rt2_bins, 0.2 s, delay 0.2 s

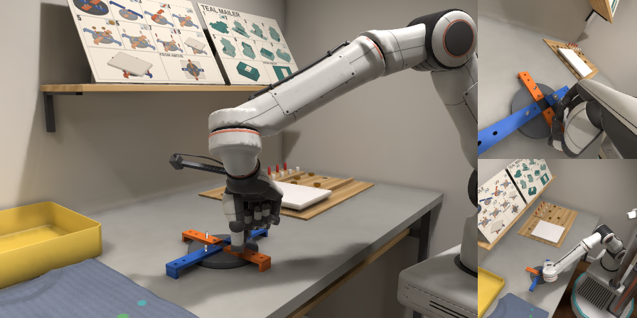R 370 461 29, 0 -1 -100, 65 -76 0, 4, tips 24 48 155, 26 82 157, 9 64 92, -14 60 81, -31 59 74. Base. Camera -263 913 358, 81 -56 -18, -57 -82 0

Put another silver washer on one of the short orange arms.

0 128 128 125 128 128 128 254 128 128 128 128 128 128 128 128 128 128 128 128 128 128 128 128 128 128
